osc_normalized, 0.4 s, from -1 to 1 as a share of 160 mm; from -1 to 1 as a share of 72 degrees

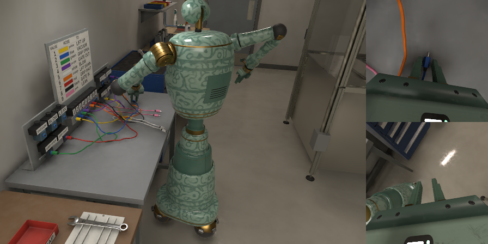R 106 -482 153, 49 0 -87, 1 -100 0, 26. L 469 183 21, 36 -7 -93, -21 -98 -1, 25. Base. Camera -1145 1042 827, 68 -56 -47, -61 -79 5

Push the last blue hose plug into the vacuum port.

[0.000, 0.000, 0.000, 0.000, 0.000, 0.000, 0.54, 0.000, 0.004, -0.019, 0.000, 0.000, 0.000, 1.00, 0.000, 0.000, 0.000]
